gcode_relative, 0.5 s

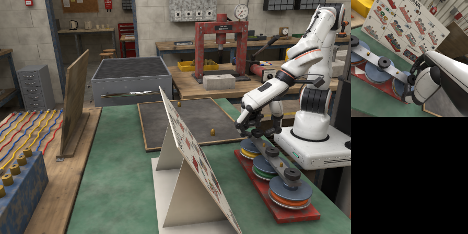R 480 327 97, 0 0 -100, 100 -3 0, 24, tips 24 35 154, 24 99 156, 9 61 100, -14 58 86, -31 57 78. Base. Camera 854 1090 501, -12 -92 -37, -99 14 -3

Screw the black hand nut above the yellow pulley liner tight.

G91 G1 X0.7 Y18.5 Z2.8 A0.0 B0.0 C0.0 S22.0
M100 (thumb) 0.0 2.9 0.0
M100 (index) 0.0 -2.1 0.0
M100 (middle) 0.0 0.9 2.2
M100 (ring) -1.0 -0.3 3.4
M100 (little) 0.8 -0.8 3.1
